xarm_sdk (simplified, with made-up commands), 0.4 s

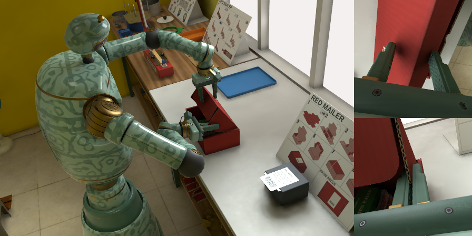R 499 -116 913, 98 -2 -18, -2 -100 0, 2. L 522 2 979, 1 -1 -100, -100 2 -1, 50. Base. Camera 66 -1258 1845, 19 79 -58, 94 -32 -13
right.set_servo_cartesian([498.6, -115.8, 913.2, -179.4, -79.5, -2.0])
right.set_gripper_position(17)
left.set_servo_cartesian([522.3, 1.6, 978.9, -179.3, -0.8, -91.1])
left.set_gripper_position(383)
base.move(0.0, 0.0, 0.0)

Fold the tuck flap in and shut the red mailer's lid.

right.set_servo_cartesian([498.0, -115.4, 913.0, -176.1, -79.2, -5.0])
right.set_gripper_position(0)
left.set_servo_cartesian([523.5, 2.3, 975.9, -178.7, -0.7, -91.0])
left.set_gripper_position(380)
